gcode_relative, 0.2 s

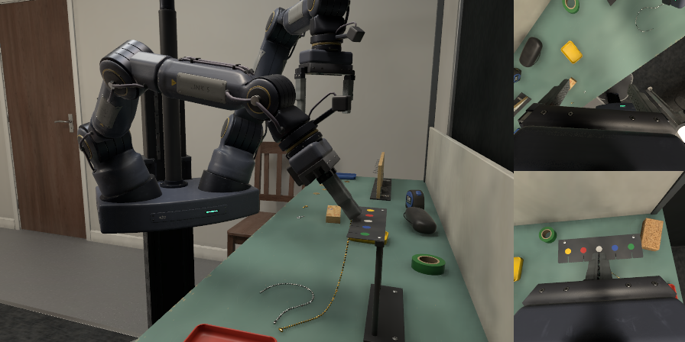R 701 122 166, 43 44 -79, 71 -70 0, 2. L 457 236 323, 0 0 -100, 0 -100 0, 110. Camera 1156 -255 328, -89 42 -17, 42 91 0

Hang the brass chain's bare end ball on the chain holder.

T1 G91 G1 X5.6 Y-15.9 Z0.0 A0.0 B0.0 C0.0 S3.5
